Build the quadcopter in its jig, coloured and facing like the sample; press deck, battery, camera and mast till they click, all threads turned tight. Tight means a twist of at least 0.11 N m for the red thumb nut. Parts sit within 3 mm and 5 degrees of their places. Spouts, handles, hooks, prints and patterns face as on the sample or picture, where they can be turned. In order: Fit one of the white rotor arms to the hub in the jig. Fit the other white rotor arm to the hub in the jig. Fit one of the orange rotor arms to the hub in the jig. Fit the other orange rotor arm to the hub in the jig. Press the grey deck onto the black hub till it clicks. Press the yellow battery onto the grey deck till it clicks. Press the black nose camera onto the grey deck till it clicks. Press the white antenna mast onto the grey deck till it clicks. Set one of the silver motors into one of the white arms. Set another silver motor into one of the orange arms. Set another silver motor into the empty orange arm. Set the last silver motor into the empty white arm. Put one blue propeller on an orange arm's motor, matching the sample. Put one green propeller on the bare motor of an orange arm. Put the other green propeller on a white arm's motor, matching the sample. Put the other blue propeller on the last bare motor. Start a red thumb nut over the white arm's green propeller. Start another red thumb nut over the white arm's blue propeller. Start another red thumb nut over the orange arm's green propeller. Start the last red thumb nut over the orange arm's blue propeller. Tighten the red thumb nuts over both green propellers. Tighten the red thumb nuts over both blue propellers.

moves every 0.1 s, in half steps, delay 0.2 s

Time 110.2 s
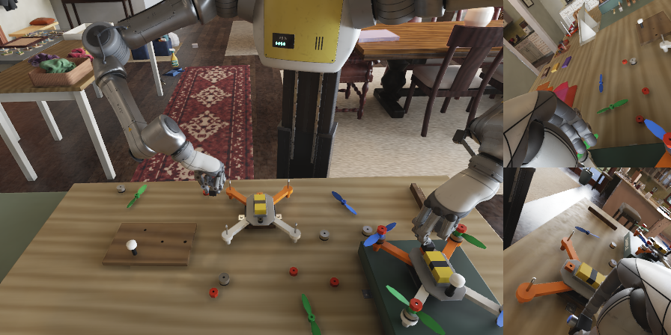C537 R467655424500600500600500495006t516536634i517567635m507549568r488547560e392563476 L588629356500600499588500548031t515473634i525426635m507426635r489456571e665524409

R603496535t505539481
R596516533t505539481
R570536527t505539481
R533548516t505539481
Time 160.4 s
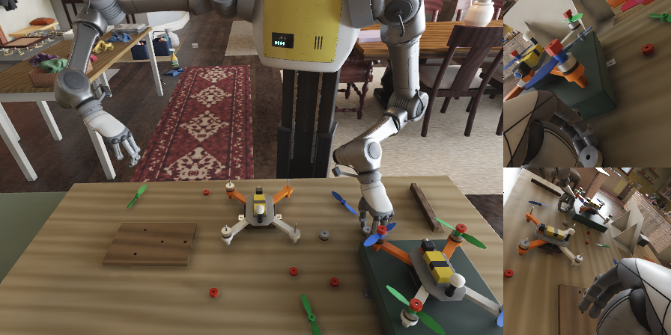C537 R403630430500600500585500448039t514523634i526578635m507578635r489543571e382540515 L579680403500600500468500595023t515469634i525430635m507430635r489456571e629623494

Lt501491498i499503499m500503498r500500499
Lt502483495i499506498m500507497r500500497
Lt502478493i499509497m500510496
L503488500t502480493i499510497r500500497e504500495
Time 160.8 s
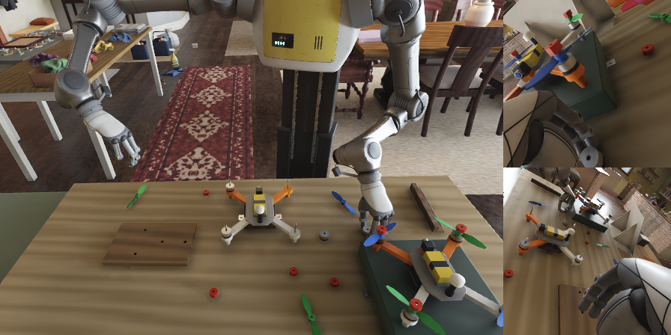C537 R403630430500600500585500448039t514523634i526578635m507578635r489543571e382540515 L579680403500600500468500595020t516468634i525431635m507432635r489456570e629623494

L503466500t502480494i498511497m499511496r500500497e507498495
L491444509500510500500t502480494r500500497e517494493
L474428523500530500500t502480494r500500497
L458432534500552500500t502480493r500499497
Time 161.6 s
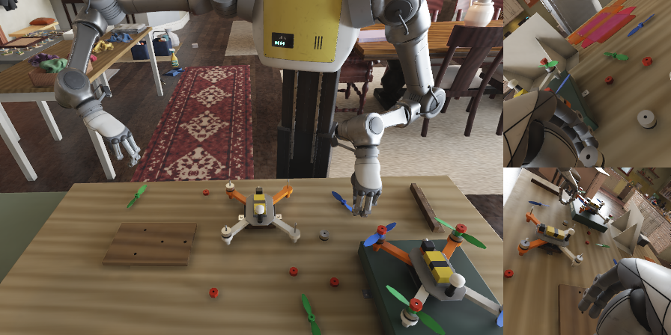C537 R403630430500600500585500448039t514523634i526578635m507578635r489543571e382540515 L566662413501600499517500599018t516466634i526432636m506432635r489455562e643616488

L435482550502578503500t501480493r500498499e544474413
L435482550501578502500t501480493i498511496e532478399
L435480550501578502500t501480493
L436480552502578503500t501480493
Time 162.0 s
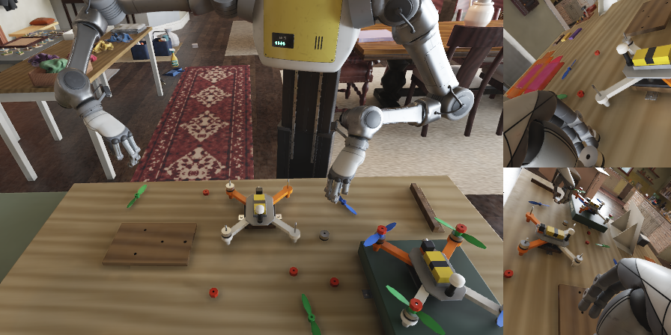C537 R403630430500600500585500448039t514523634i526578635m507578635r489543571e382540515 L552658423501600499568500573018t516466634i525432636m506432635r489453560e652611470

L436482552502580503500t501480494
L435482550503578500500t501480494
L437482549503578500500t501480494
L437486549503578500500t501479493
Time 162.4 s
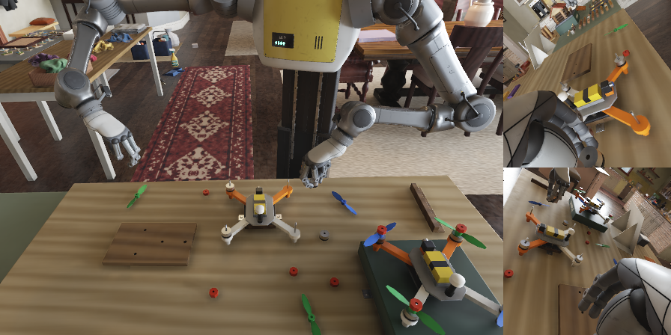C537 R403630430500600500585500448039t514523634i526578635m507578635r489543571e382540515 L538655434501600499597500524018t516467634i525432635m506433635r489453560e649609445

L438496548503576500500t501479493
R502498503 L452512539503560500500t501479493
L468530525503538500500t501479493
L485532513501520502500t501479493
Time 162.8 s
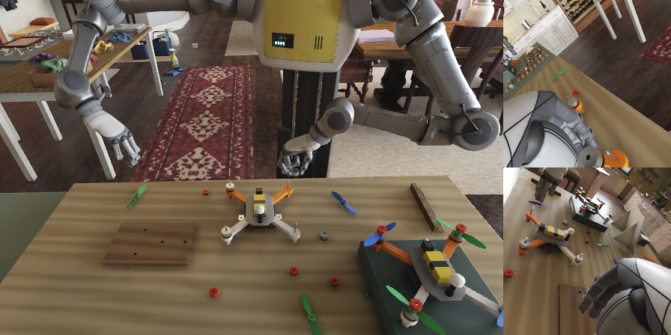C537 R402630429500600500585500448039t514523634i526578635m507578635r489543571e382540515 L525654444501600499596499472018t516467634i525432635m506433635r489453560e634608421

Lt501479493
L501502502t500479493
Lt500479493
L502500499503500500500t500479493i499510497
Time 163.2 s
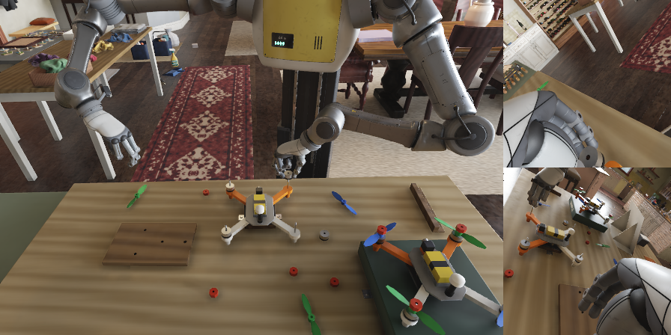C537 R403630430500600500585500448039t514523634i526578635m507578635r489543571e382540515 L523658446500600499593499463018t516467634i525432635m506433635r489453560e631608418

Lt500479493
Lt500479493
Lt500479493
L502504503498500501500t500479493
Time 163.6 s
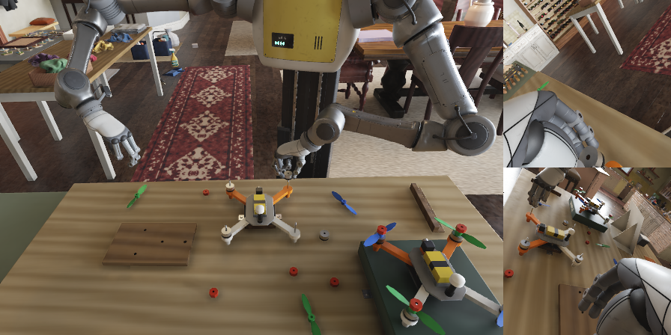C537 R402630430500600500585500448039t514523634i526578635m507578635r489543571e382540515 L523659445500600500593500463018t516467634i526432635m506433635r489453560e631608418

L503510505t500479493
L505514504498500501500t500479493
L504514502t500479493
L503510500t500479493
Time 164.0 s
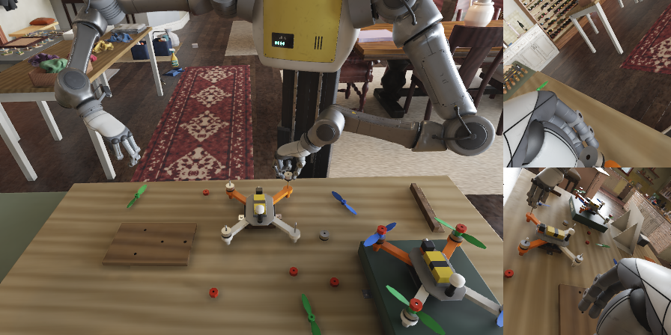C537 R403630430500600500585500448039t514523634i526578635m507578635r489543571e382540515 L523660446500600500593500463018t516467634i526432635m506433635r489453560e631608419

Lt500479493
Lt500479493
Lt500479493
Lt500479493
L501506502t500479493
L501520502t500479493
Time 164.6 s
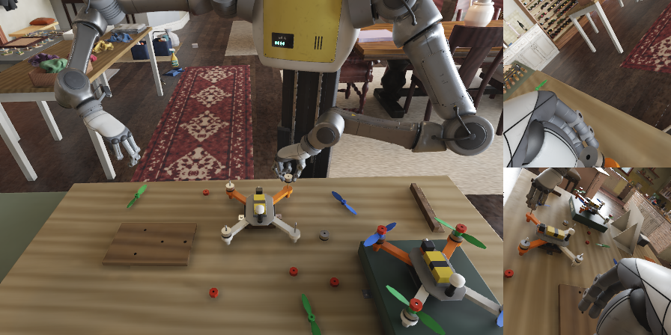C537 R402630430500600500585500448039t514523634i526578635m507578635r489543571e382540515 L523662446500600499593500463018t516467634i526432635m506433635r489453560e632609420

L503530500t500479493
L504530502t500480493
L504526502t499480493
L501520502t499480493
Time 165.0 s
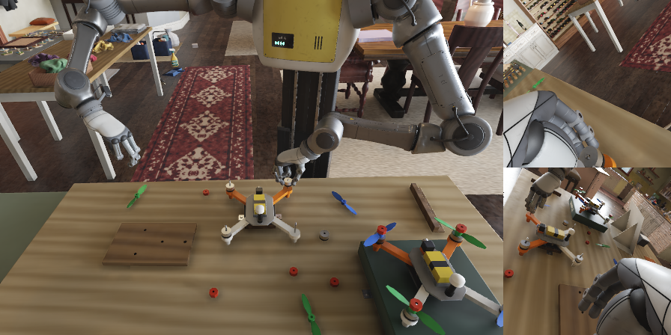C537 R402630430500600500585500448039t514523634i526578635m507578635r489543571e382540515 L523667446500600499593500463018t516467634i526432635m506433635r489453560e632610421

L501512502t499480493
Lt499480494
L503502500t499480494
Lt499480494
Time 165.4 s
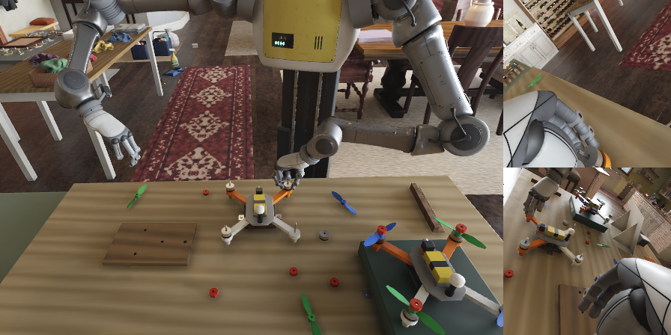C537 R402630430500600500585500448039t514523634i526578635m507578635r489543571e382540515 L523671446500600499593500463018t516467634i526432635m506433635r489453560e632610422

Lt499479493
Lt499489497i499505498m500505498
Lt500500499i500500501m500501500
Lt500501500i500499500m500499500
hold
Lt500500501i500499499m500499500
Lt500501500i500498500m500499500
Lt499504500i500495500m500494500
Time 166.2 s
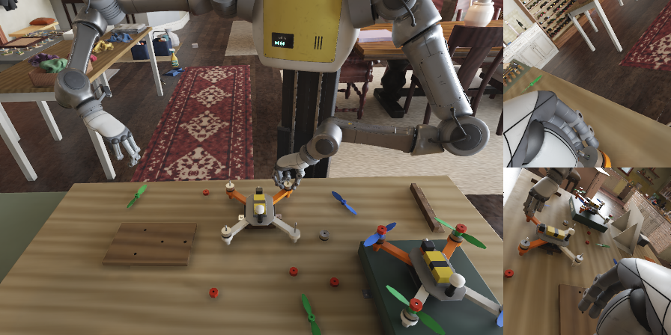C537 R402630430500600500585500448039t514523634i526578635m507578635r489543571e382540515 L523671446500600499593500463022t515469634i526431635m506431635r489453560e631611422

Lt499508499i500491500m500489500r500502505
L503486500t499507500m500487500
L503464500m501493500r500501506
L505440497500504500500m501499500r500501506
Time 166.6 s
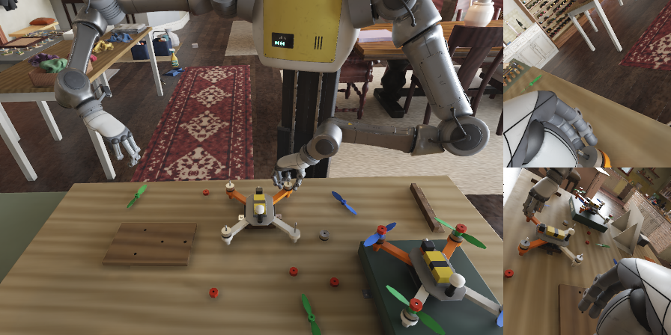C537 R402630430500600500585500448039t514523634i526578635m507578635r489543571e382540515 L523670446500600499593500463038t514476634i526423635m506421635r489455564e632610422

L510418486500512500500i499499500m500502500
L523428459500532500500m500502500r500501504
L540466428500556500500r500501502
L549500407502572499500
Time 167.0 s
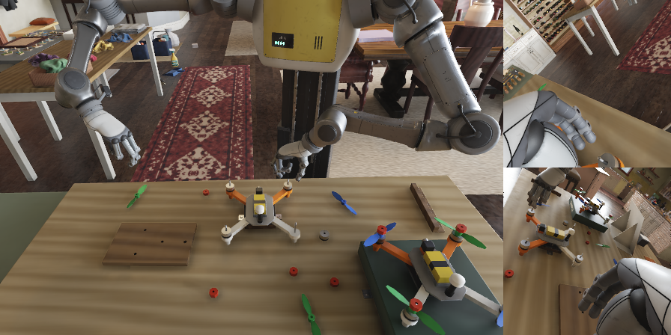C537 R403630430500600500585500448039t514523634i526578635m507578635r489543571e382540515 L526656442499600499588500453041t514478634i525421635m507420635r489456570e632601409

L552514397502576499500
L553520394500576497500e442374407
L552520397500576497500e439416438
L550526404500574497500
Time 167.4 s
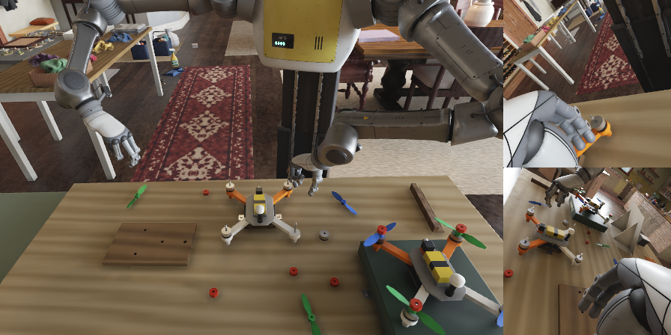C537 R403630429500600500585500448039t514523634i526578635m507578635r489543571e382540515 L535657423499600499556499417041t514478634i525421635m507421635r489457571e627576388

L547534411500570497500
L538544429500554497500
L522550458500532497500
L511540485500514497500
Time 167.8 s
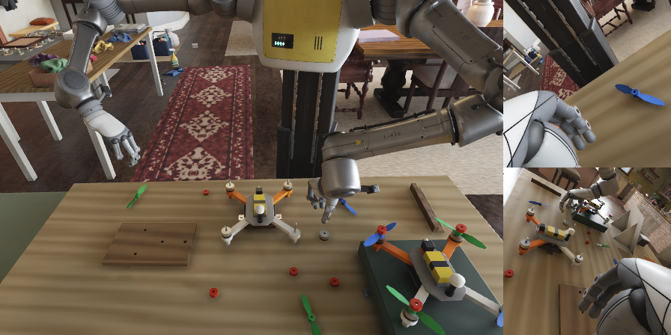C537 R402630430500600500585500448039t514523634i526578635m507578635r489543571e382540515 L546665402499600499504499400041t514478634i525421635m507421635r489457571e615565378

L505518497
L503504500
hold
hold
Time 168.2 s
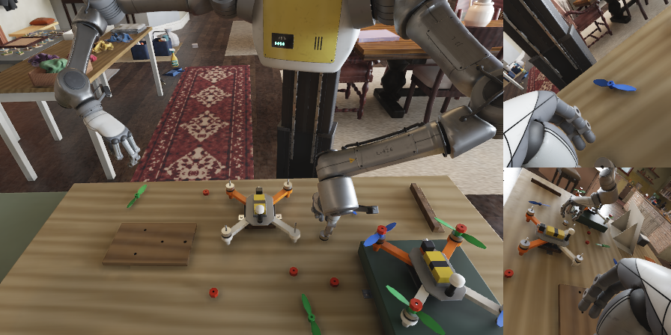C537 R402630430500600500585500448039t514523634i526578635m507578635r489543571e382540515 L547671400500600500498500400041t514478634i525421635m507421635r489457571e612569379

L502518499
L502536499
L502542499
L503536500500500503500
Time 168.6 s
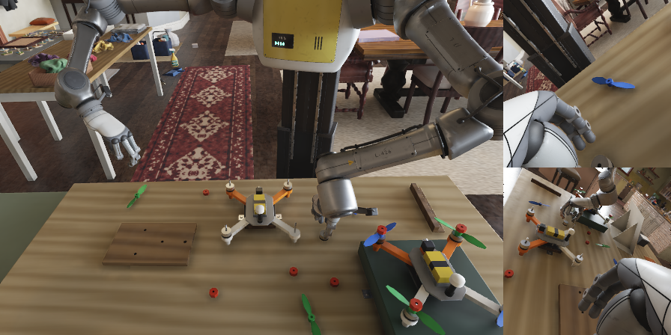C537 R403630430500600500585500448039t514523634i526578635m507578635r489543571e382540515 L547675400500600500498500400041t514478634i525421635m507421635r489457571e610571379

L501520502
hold
hold
hold
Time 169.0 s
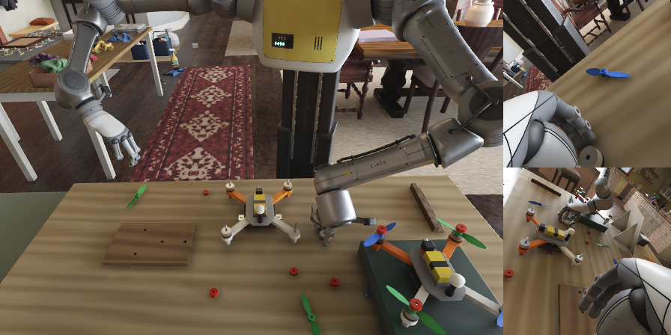C537 R403630430500600500585500448039t514523634i526578635m507578635r489543571e382540515 L546680400499600500498500400041t514478634i525421635m507421635r489457571e609575381

Lt501496500i500502500m500503500
Lt501495500i500504500m500505500
Lt501495500m500505500
Lt501495500i500504500m500505500
Lt501496500i500504500m500505500
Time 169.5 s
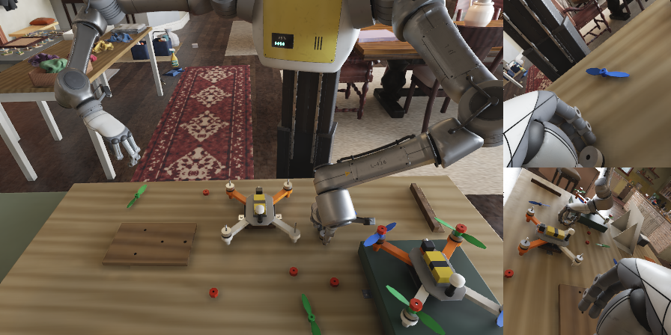C537 R402630430500600500585500448039t514523634i526578635m507578635r489543571e382540515 L546680400499600500498500400032t515473634i525424635m507425635r489457571e609575381

Lt501496500i500504500m500505500
Lt501496500i500504500m500505500
Lt501496500i500504500m500505500
Lt500501500i500504500m500500499
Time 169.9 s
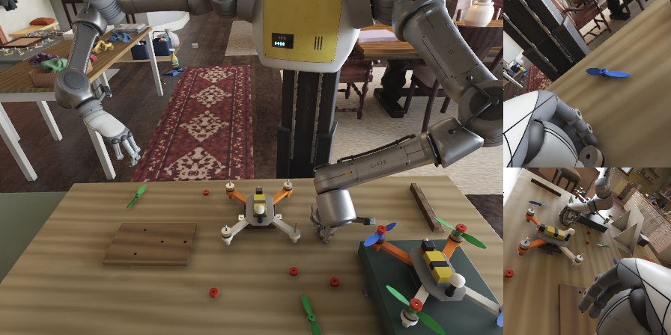C537 R402630430500600500585500448039t514523634i526578635m507578635r489543571e382540515 L546680400499600500498500400023t515469634i525429635m507430636r489457571e609575381

Li500504500m500499499
Lt501494499i500501500m500503499
Lt502485496i500503499m500507498r500500498
Lt502484496m500507498r500500497
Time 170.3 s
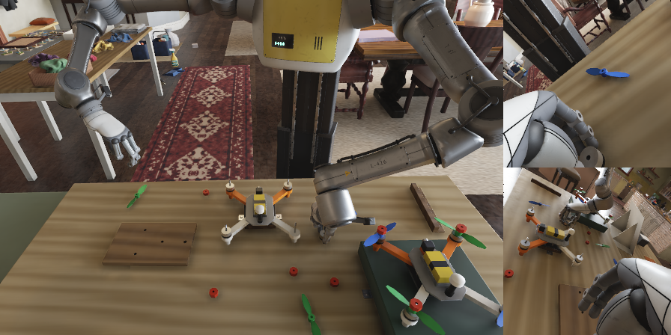C537 R402630430500600500585500448039t514523634i526578635m507578635r489543571e382540515 L546680400499600500498500400023t515470635i525432635m507431635r489457571e610575381

Lt501484496i499506498m499508497r500500497
L503488500t501485496m499509497r500500497
L504468502t501485496i499507498r500500497e500476490
L503442500t501485496r500500497
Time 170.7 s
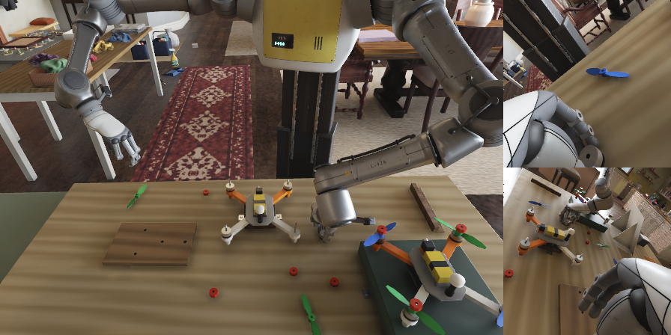C537 R402630430500600500585500448039t514523634i526578635m507578635r489543571e382540515 L546679400499600500498500400020t516467634i526431635m507432635r489457568e610574381

L501420502t501485496r500500497
L493408500500494500500t501483494m500510496r500499497
L479402498500480500500t502480494i498508498m500511496r500499497
L459422494502460499500t502479493i498509497m500512495r500499497e510458490
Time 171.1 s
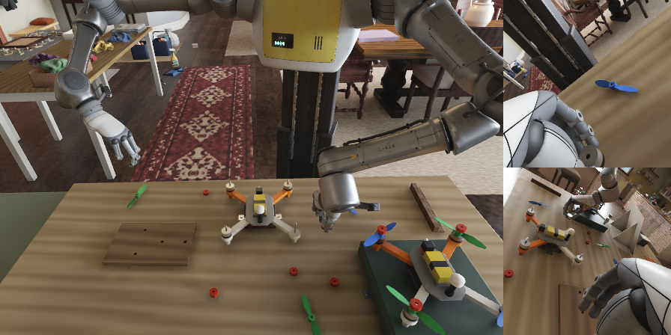C537 R403630430500600500585500448039t514523634i526578635m507578635r489543571e382540515 L546663400499600499499499400020t516467634i526432635m507432635r489456564e614564378

L438456492502442499500t502479493m499512495r500499498
L427486490500434500500t502479493i499510497
L425504491501432502500t502479493r500498499
L441518493500444503500t502479493
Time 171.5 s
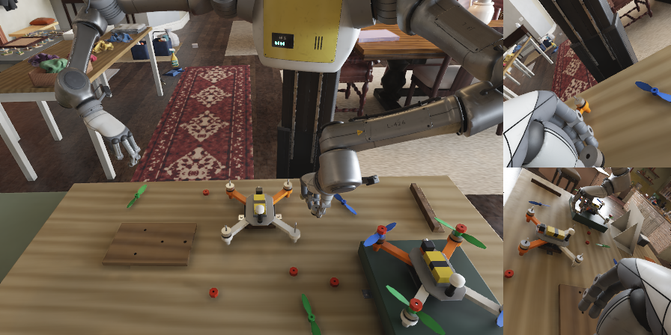C537 R402630430500600500585500448039t514523634i526578635m507578635r489543571e382540515 L533652398501600499537499407019t516467634i525432635m507432635r489455561e615559377

L465532495500466503500t502479493
L486532500500484503500t502479493e488522504
L497518502t502479493
Lt502479493
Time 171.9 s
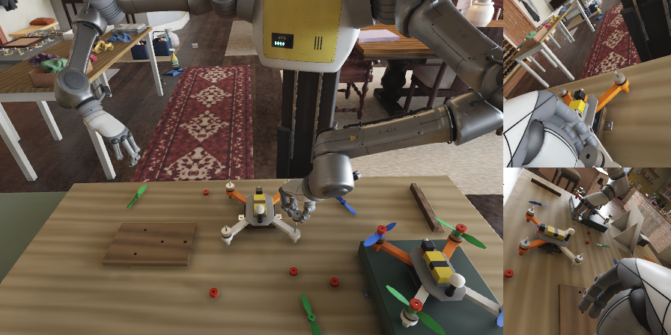C537 R403630430500600500585500448039t514523634i526578635m507578635r489543571e382539515 L524658397501600500561499421019t516467634i526432635m506432635r489453560e613564378

Lt502479493
Lt501479493
L503502500500500503500t501479493
L503510500t501479493
L503516500500500503500t501479493
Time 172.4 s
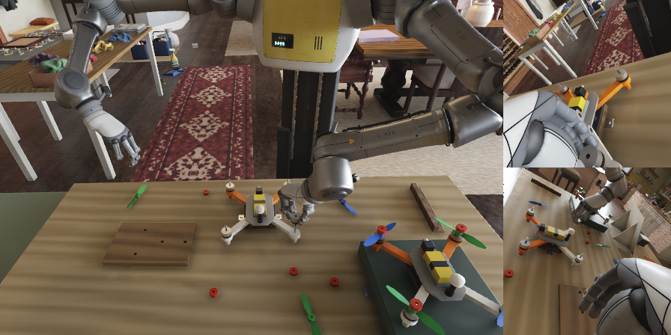C537 R402630430500600500585500448039t514523634i526578635m507578635r489543571e382540515 L524659396499600499562500421019t516467634i526432635m506432635r489453560e613565378

L504516502t501479493
L504510502t501479493
Lt501479493
L501498502t501479493m500512495
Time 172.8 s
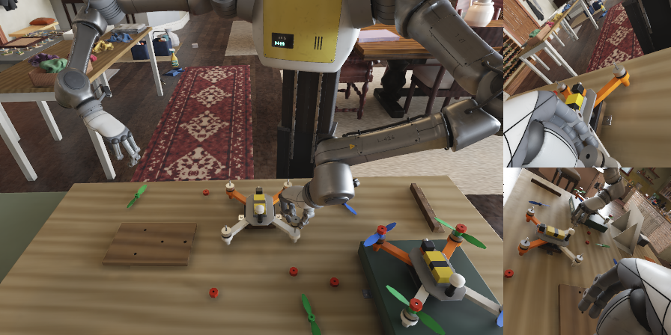C537 R402630430500600500585500448039t514523634i526578635m507578635r489543571e382540515 L524662396498600499562500421019t516467634i526432635m506432635r489453560e613567379

Lt501479493
Lt501479494
L501506502t501479494
L501520502t501479493
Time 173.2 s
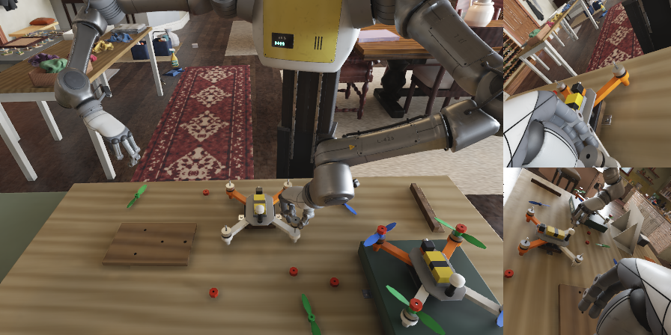C537 R402630430500600500585500448039t514523634i526578635m507578635r489543571e382540515 L524662396498600499562500421019t516467634i526432635m507432635r489453560e613567379

L504530502t501479493
L504530502t501479493
L503526500t501479493
L501520502t501479493
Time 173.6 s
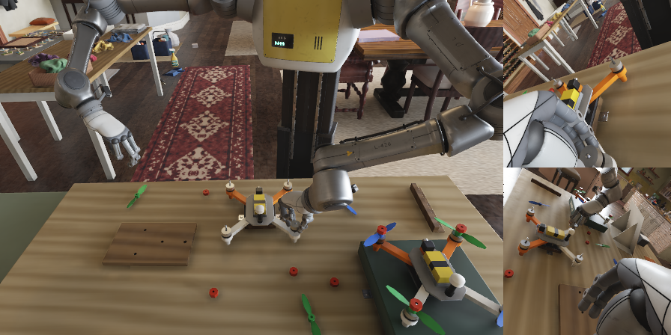C537 R402630430500600500585500448039t514523634i526578635m507578635r489543571e382540515 L524668396498600499562500421019t516467634i526432635m507432635r489453560e612571380

L503512500t501479493
Lt501479493
Lt501479493
Lt501479493
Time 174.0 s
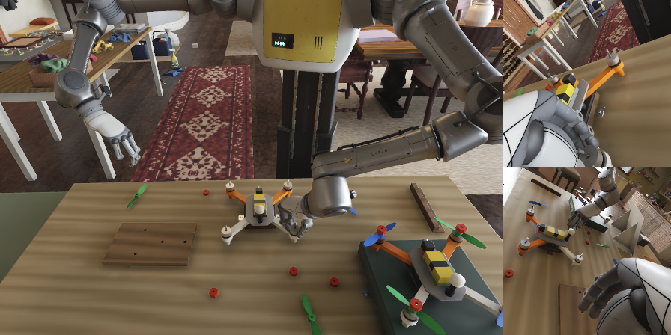C537 R402630430500600500585500448039t514523634i526578635m507578635r489543571e382539515 L524671396498600499562500421019t516467634i526432635m507432635r489453560e611573380

Lt501479493
Lt501489497i499505498m499506497
Lt500501500i500501500m500501500
Li500499500m500499500
Li500499500
Lt500500499i500499500m500499500
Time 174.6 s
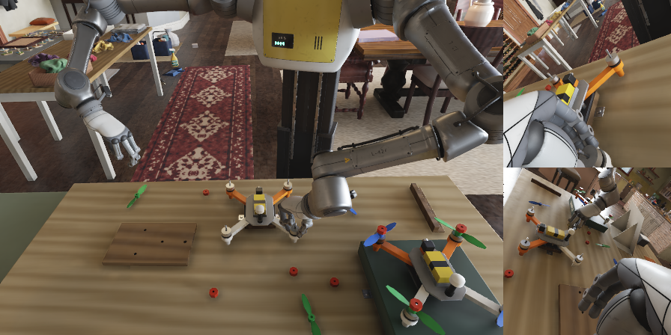C537 R403630430500600500585500448039t514523634i526578635m507578635r489543571e382540515 L524671396498600499562500421021t515469635i526431635m507431635r489453560e611573380

Lt500501500i500498500m500499500
Lt499505500i500495500m500495500
Lt499509500i500490500m500491500r500502505
L502484503t499507500i499489500r500503507
L502458503t500503500i499490500m500496500r500503507
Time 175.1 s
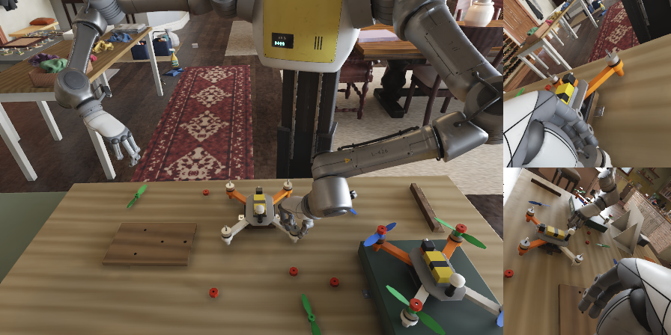C537 R402630430500600500585500448039t514523634i526578635m507578635r489543571e382540515 L524671396498600499562500421028t515472634i526428635m507427635r489453560e611573380

L503436500i500499500r500501506e510458486
L504420502i500503500
L514426512r500500503
L528446526
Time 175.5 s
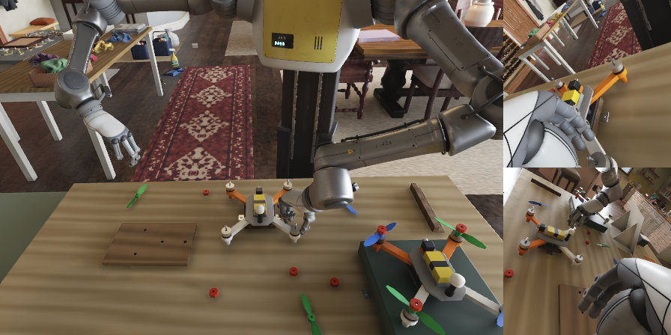C537 R403630430500600500585500448039t514523634i526578635m507578635r489543571e382540515 L524661396498600499562500421041t514477634i525419635m507421635r489457569e614565378

L530470525i500501500
L518488515
L506498505
hold
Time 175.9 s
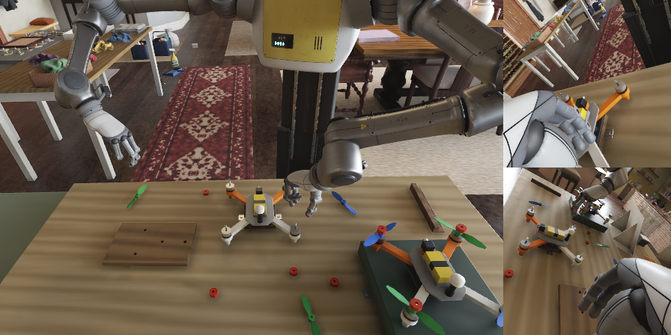C537 R403630430500600500585500448039t514523634i526578635m507578635r489543571e382540515 L529651400498600499562500421039t514477634i525422635m507421635r489457571e620560379

hold
Lt500501500i500498501m500501500
Lt499508501i499490502m499511494
Lt497519501i496479502m498523478
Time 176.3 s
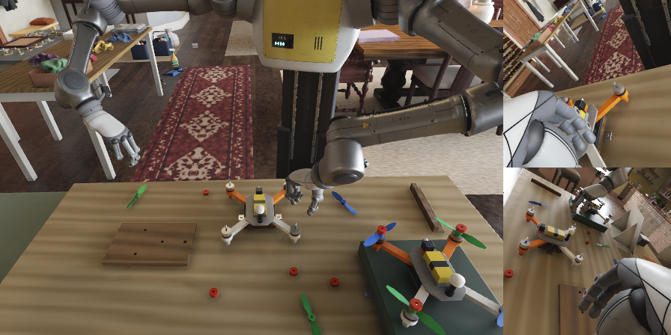C537 R402630430500600500585500448039t514523634i526578635m507578635r489543571e382540515 L529651401498600499562500421039t514477634i525422635m507421635r489457571e620560379

Lt496528500i495475500m499529458
Lt496525498i494478497m501519454
Lt498515497i495487497m501507470
Li496493498m501502490
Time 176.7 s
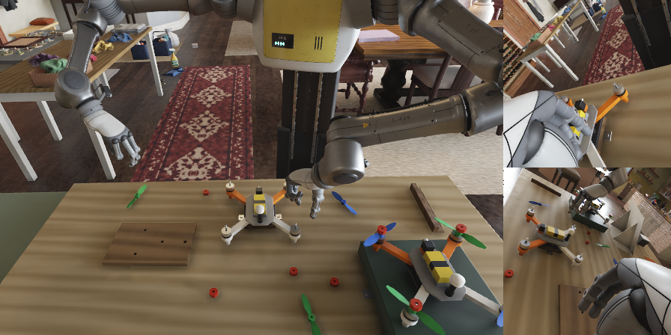C537 R403630430500600500585500448039t514523634i526578635m507578635r489543571e382540515 L529651401498600499562500421055t511495636i522401637m505446612r489457571e620560379

Li498498499m500500496
hold
L510502508501508502500t501494501i500503501m500499498
L523506518500526500500t502490501i500503500
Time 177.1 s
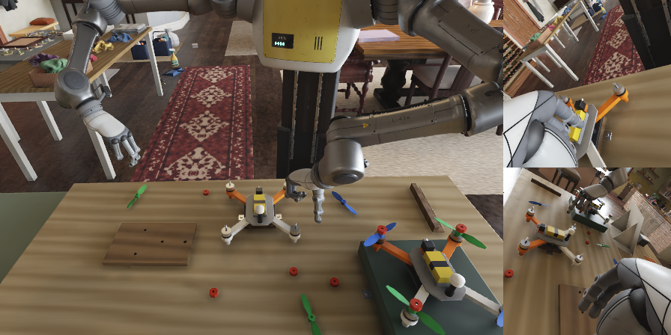C537 R402630430500600500585500448039t514523634i526578635m507578635r489543571e382540515 L529651401498600499562500421072t509510633i517390635m507453581r489457571e620560379

L540510533500548500500t502488501i500506500
L555516547500566500500t502489500i500509500
L564520556500578497500t502490500i500509500e468500489
L566520559500582497500t502490500i500510500
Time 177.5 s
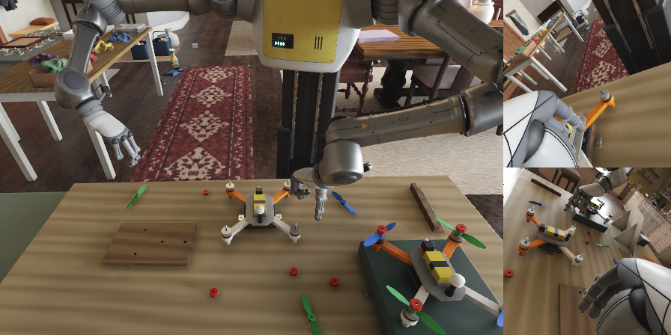C537 R402630430500600500585500448039t514523634i526578635m507578635r489543571e382540515 L535653405497600500540501408058t511498634i517397636m507453580r489457571e619560378

L569520559500584497500t502489500i500510500
L569520559499586498500t502489500i500510499
L569520559498586497500t502490500i500510500
L569522559498586497500t501492500i499510500e447518494
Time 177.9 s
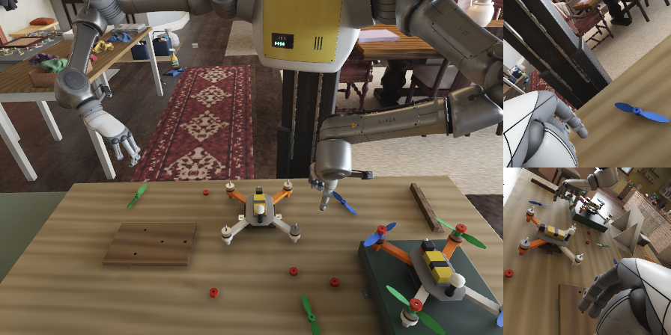C537 R402630430500600500585500448039t514523634i526578635m507578635r489543571e382540515 L549658418498600501480500402038t513486634i517410636m507453580r489457571e612562376

L569526559499584498500t501493500i499511500
L567534558499582498500t501493500i500505500
L553544548499568498500t500499500i500506500
L535552532499544498500t500498500
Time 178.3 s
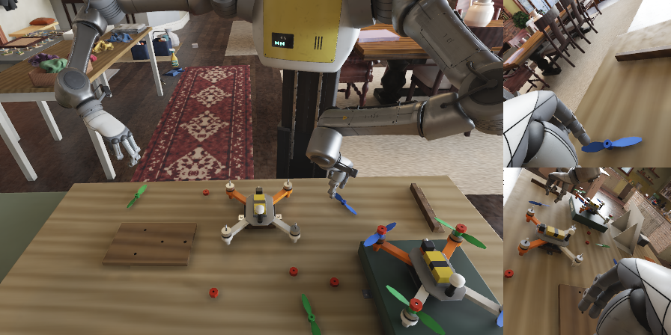C537 R402630430500600500585500448039t514523634i526578635m507578635r489543571e382540515 L563663430499600501426500433022t514475634i516422636m507453580r489457571e602568377

L519542516499522498500i500504499
L509520506t500490498i501510497m500500498r500500498
Lt500499500i500501500m499500500r499500500
Lt500496499i500504499m500500499r500500499
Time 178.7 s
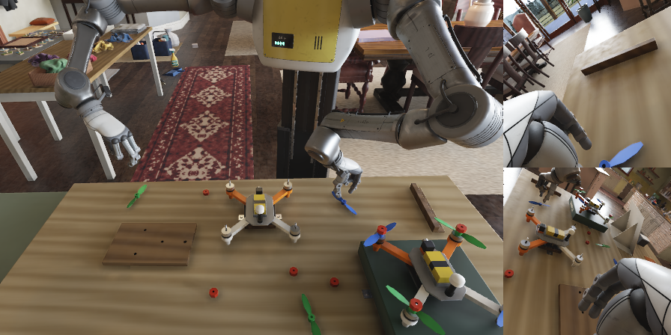C537 R403630430500600500585500448039t514523634i526578635m507578635r489543571e382540515 L569672436500600500410500457017t515473634i516427635m507453580r489457571e597576379

Lt499504501i499496501m500500501r500500501
L503508500
L502524499498500501500
L502534499t500501500
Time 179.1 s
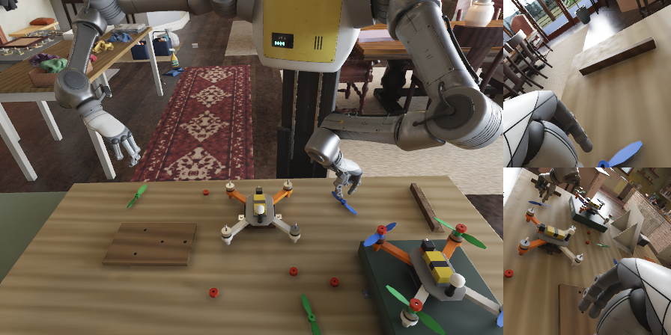C537 R403630430500600500585500448039t514523634i526578635m507578635r489543571e382540515 L569672436500600500410500457013t515470634i516429635m507453580r489457571e597576379

L503534500
L503526500
hold
hold
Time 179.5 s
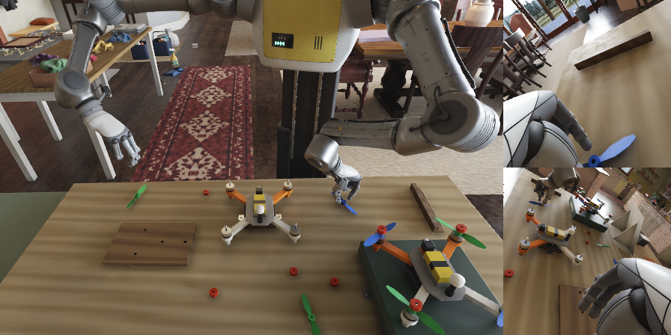C537 R402630430500600500585500448039t514523634i526578635m507578635r489543571e382540515 L569679435500600500410500457016t515472634i516427635m507453580r489457571e597580381

hold
Lt500499500
Lt501496500i500503500
hold
Lt501496500i500504500
Lt500497500i500504500
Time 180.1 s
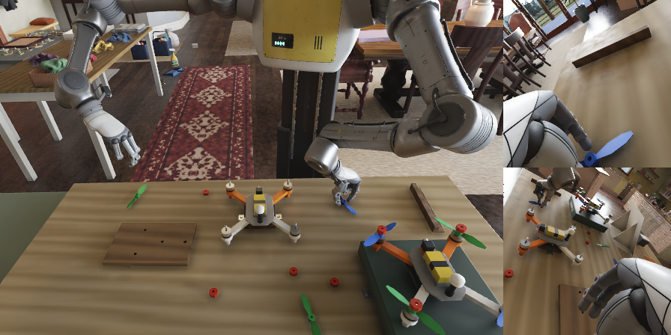C537 R402630430500600500585500448039t514523634i526578635m507578635r489543571e382540515 L569680435500600499410500457013t515470634i516428635m507453580r489457571e597580381

Lt500497500i500504500
Lt500497500i500504500
Lt500497500i500504500
Lt501497500i501505500
